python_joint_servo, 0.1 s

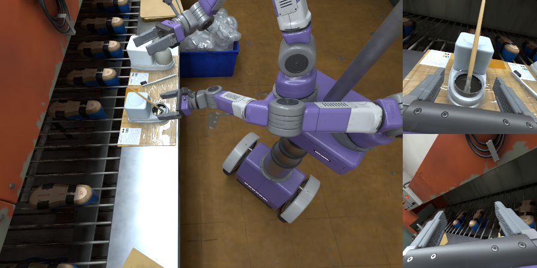R joints 62 6 -8 127 114 71 44, 357 -535 334, 98 -18 -2, -18 -92 -36, 94. L joints -42 104 38 61 16 -47 117, 371 -492 61, 62 -72 -32, -76 -65 0, 94. Torso joints 282. Camera 669 -14 838, -35 -31 -88, -67 74 1
right.servo_j([1.083, 0.099, -0.141, 2.217, 1.982, 1.231, 0.772])
right.gripper.move(0.094)
left.servo_j([-0.735, 1.823, 0.664, 1.058, 0.271, -0.812, 2.046])
left.gripper.move(0.094)
torso.move(0.282)

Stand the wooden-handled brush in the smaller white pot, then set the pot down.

left.servo_j([-0.672, 1.706, 0.673, 1.351, 0.272, -0.976, 2.066])
